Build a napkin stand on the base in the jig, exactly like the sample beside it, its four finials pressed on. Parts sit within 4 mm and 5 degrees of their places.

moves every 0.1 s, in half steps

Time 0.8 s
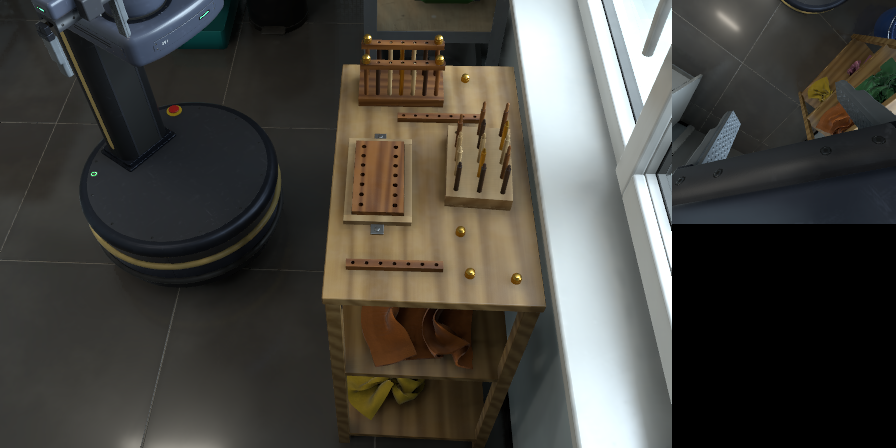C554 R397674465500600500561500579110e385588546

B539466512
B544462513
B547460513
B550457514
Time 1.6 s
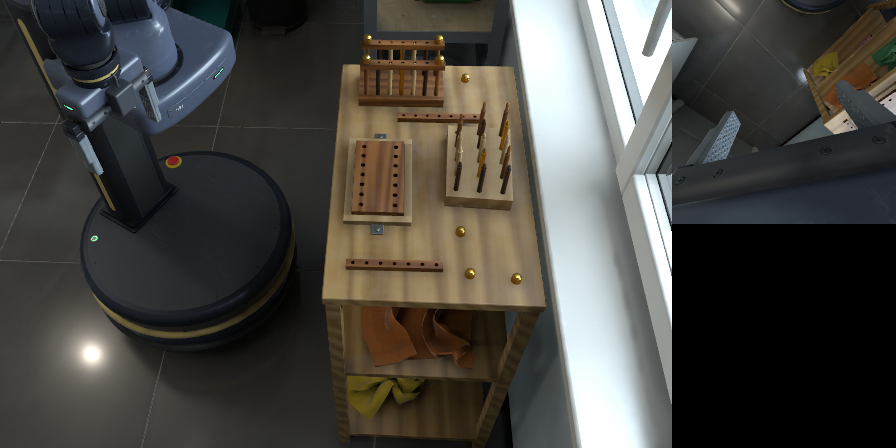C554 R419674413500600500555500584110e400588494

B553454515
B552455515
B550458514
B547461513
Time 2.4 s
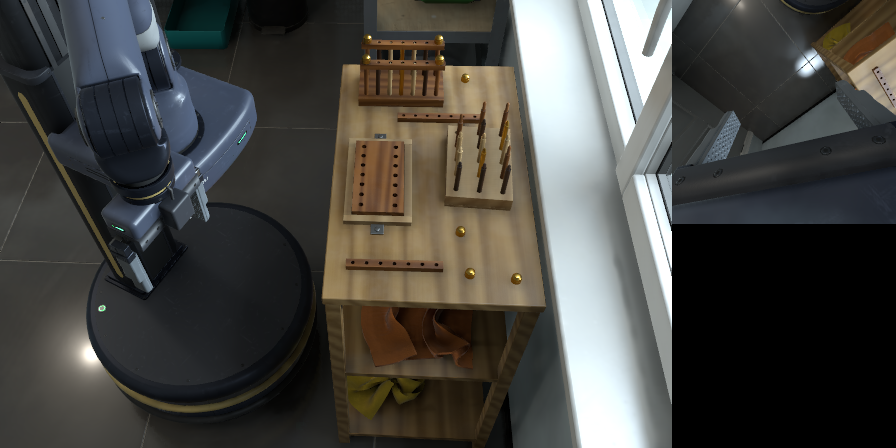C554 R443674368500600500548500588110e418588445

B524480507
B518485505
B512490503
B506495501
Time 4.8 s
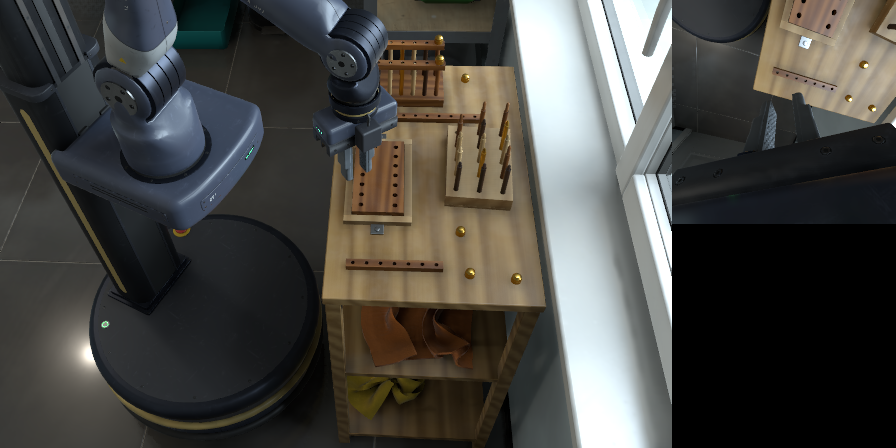C554 R502693418500600499587501549022e437588446

R572524577501520498500
R573524575503520499500
R573524575503520499500
R572524577501520498500
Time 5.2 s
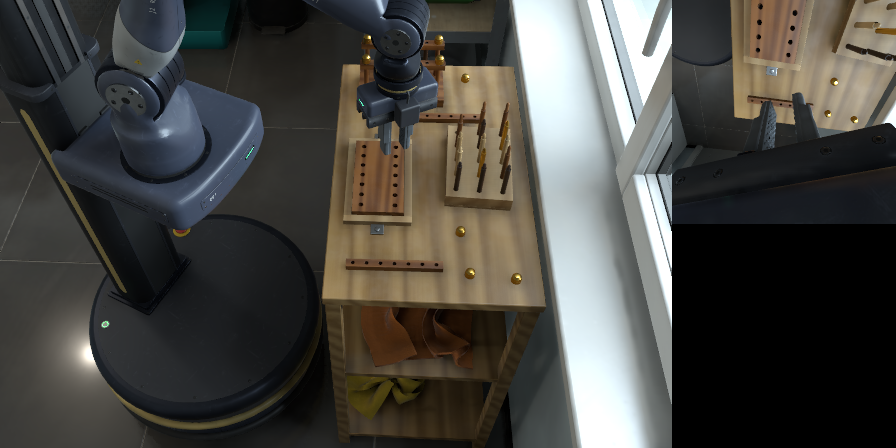C554 R518698434500600500594500535022e448592448

R572526577500520500500
R571526576500520500500
R571524575501520498500
R570524574501520498500
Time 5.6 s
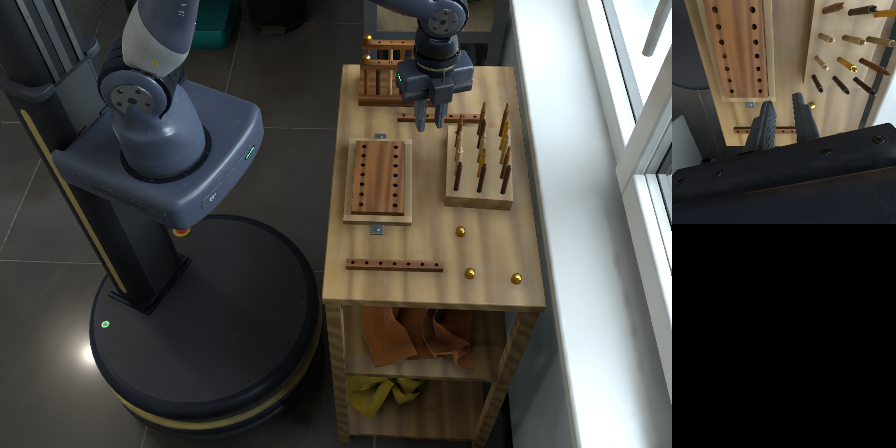C554 R533704451500600499598501520022e462598453

R571524575501520498500
R570524574501520498500
R560520565503520499500
R550518554501520498500
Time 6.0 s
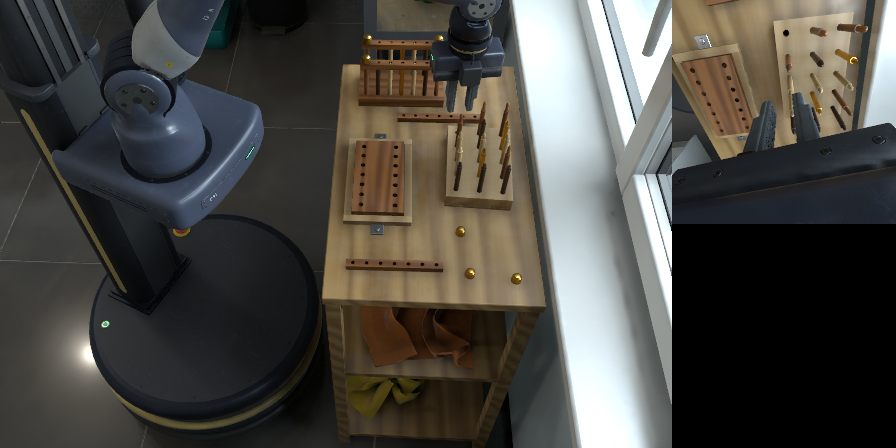C554 R548709466499600500600501505022e474607460

R536512541501520498500
R523508526501520498500
R510502511
hold
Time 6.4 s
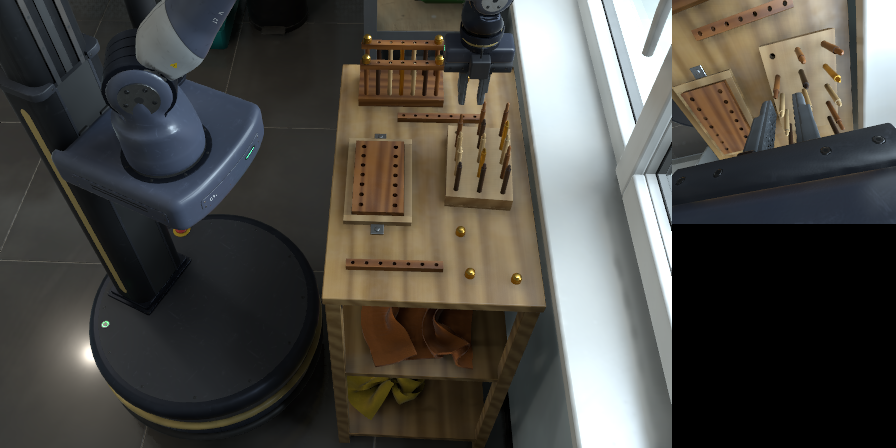C554 R552710471500600500600500495022e479611463

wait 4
R496496498
hold
hold
hold
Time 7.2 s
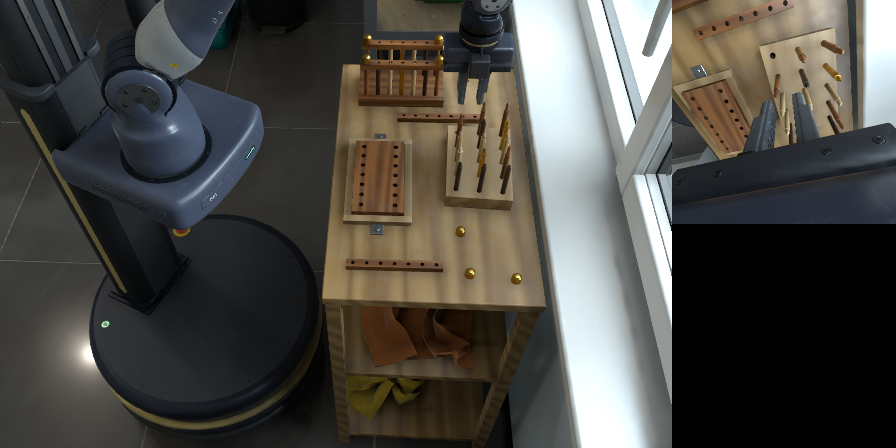C554 R552710471500600500600500495022e479611463

R486514498
R476534495
R482554496500502500500
R492566498
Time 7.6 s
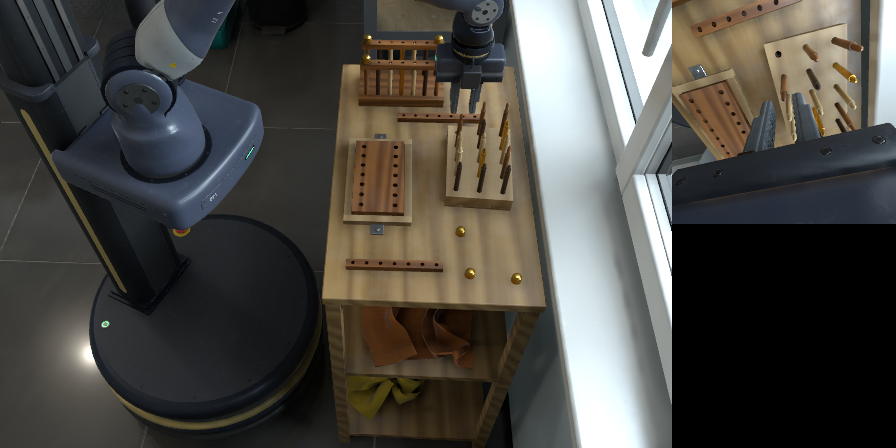C554 R549717470500600500600500494022e480612463

R498570499
R498560499
R496542498
R496524498
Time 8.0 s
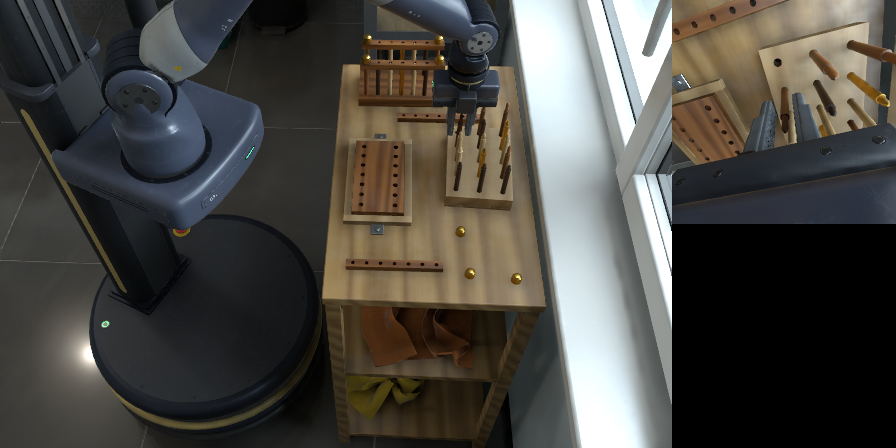C554 R549730470500600500600500494022e485618464

R498510499
hold
hold
R498498499500500500478
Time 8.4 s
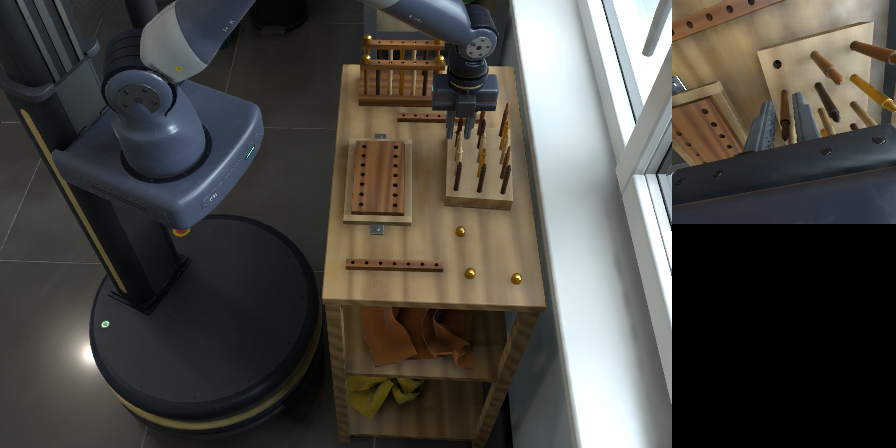C554 R549732470500600500600500494022e486618464

hold
hold
hold
hold
R498494499
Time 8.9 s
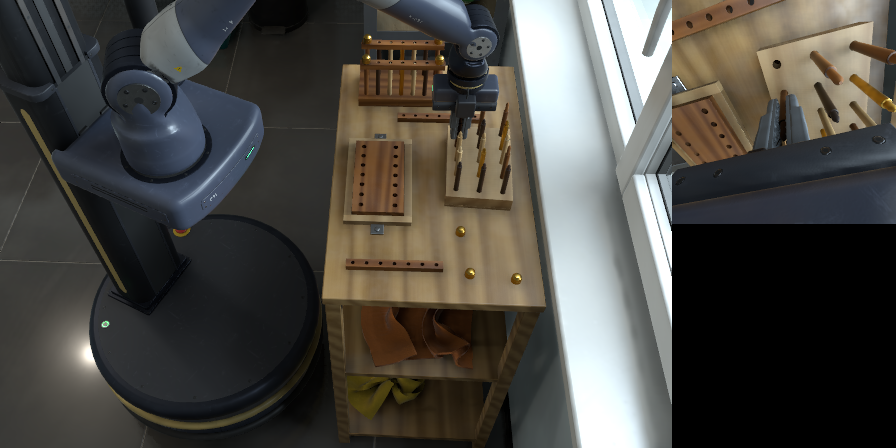C554 R549732470500600500600500494008e486618464

R498486499
R498464499
R495442497
R476436485
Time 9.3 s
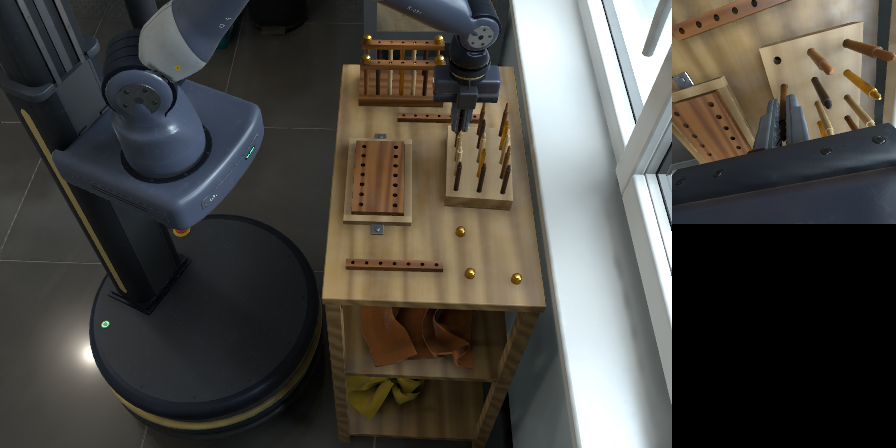C554 R549725470500600500600500494008e483615463

R454446470
R437468456
R427490449
R422502444
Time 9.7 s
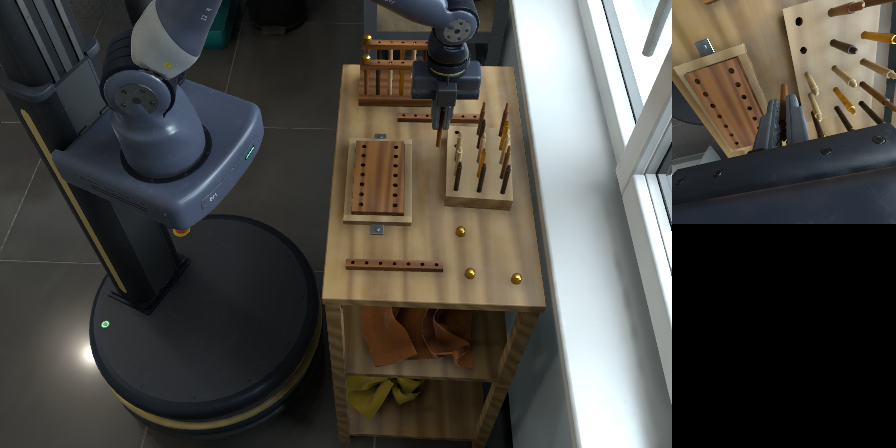C554 R537718462500600500600500494008e472605459

R421502446
R419502445
R419502445
R422502444
